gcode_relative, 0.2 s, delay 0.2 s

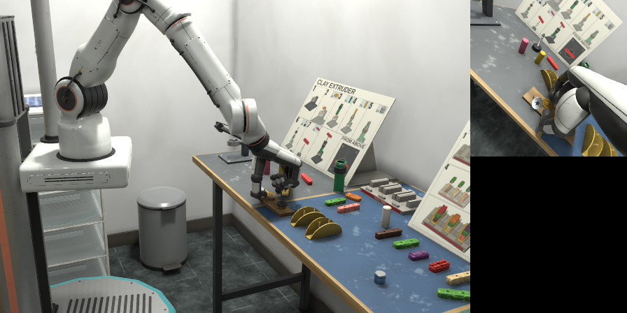R 588 -203 10, 0 1 -100, 87 49 0, 20, tips 24 37 155, 24 96 157, 9 62 106, -14 57 94, -30 56 85. Base. Camera 278 -1434 549, 15 94 -32, 99 -16 1

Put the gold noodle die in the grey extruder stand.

G91 G1 X0.0 Y0.0 Z0.0 A0.0 B0.0 C0.0 S11.5
M100 (thumb) 1.0 0.4 0.1
M100 (index) 1.0 -3.3 0.2
